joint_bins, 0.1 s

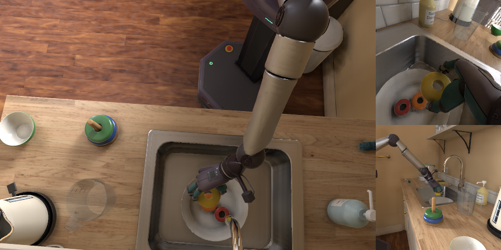R joints -42 67 -6 67 119 -29 -48, 655 373 194, 21 30 -93, 84 -54 1, 75, tips 15 4 124, 24 93 126, 6 93 125, -10 43 56, -22 42 51. Torso joints 815. Camera 699 329 1125, -15 -19 -97, -76 65 -1

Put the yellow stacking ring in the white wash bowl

128 137 132 116 128 124 125 158 128 128 128 128 128 128 128 128 128 128 128 128 128 128 128 128
